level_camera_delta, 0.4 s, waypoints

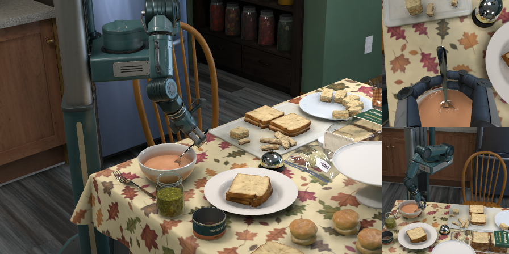R -7 833 1717, 42 87 27, 53 1 -85, 5, tips 0 -12 108, 10 8 108, -10 8 108. Camera 918, -1 41 91, 100 3 0

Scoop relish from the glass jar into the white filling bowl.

R492480492509506482495t500502499i500497498m500500501
